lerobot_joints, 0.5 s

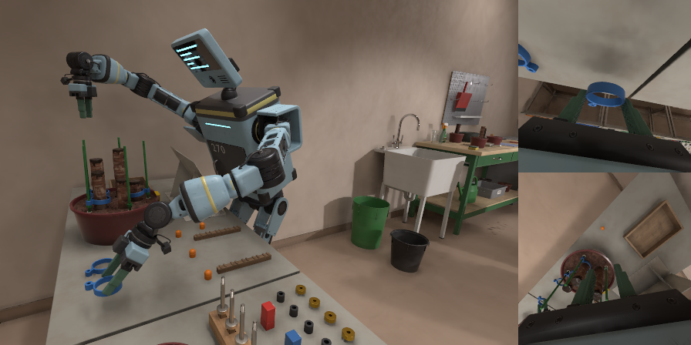R joints 151 43 -116 70 -65 102 -111, 549 -366 1202, 0 0 -100, -71 -70 0, 34. L joints 99 40 -100 70 -114 31 30, 705 281 836, 62 -17 -76, 28 96 1, 63. Torso joints 443. Base. Camera 892 977 1301, -69 -68 -25, -71 71 4
{"right_j1.pos": 151.4, "right_j2.pos": 42.8, "right_j3.pos": -115.6, "right_j4.pos": 69.6, "right_j5.pos": -64.7, "right_j6.pos": 102.1, "right_j7.pos": -111.3, "right_grip.pos": 31, "left_j1.pos": 99.0, "left_j2.pos": 39.9, "left_j3.pos": -100.5, "left_j4.pos": 70.3, "left_j5.pos": -114.4, "left_j6.pos": 31.3, "left_j7.pos": 30.0, "left_grip.pos": 58, "t1.pos": 442.8, "forward.pos": 0.0, "left.pos": 0.0, "turn_left.pos": 0.0}

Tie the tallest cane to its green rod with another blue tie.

{"right_j1.pos": 151.4, "right_j2.pos": 42.7, "right_j3.pos": -115.6, "right_j4.pos": 69.6, "right_j5.pos": -64.7, "right_j6.pos": 102.1, "right_j7.pos": -111.3, "right_grip.pos": 31, "left_j1.pos": 97.9, "left_j2.pos": 53.5, "left_j3.pos": -102.6, "left_j4.pos": 100.0, "left_j5.pos": -128.1, "left_j6.pos": 32.0, "left_j7.pos": 36.4, "left_grip.pos": 49, "t1.pos": 442.8, "forward.pos": -0.1, "left.pos": 0.0, "turn_left.pos": 0.0}
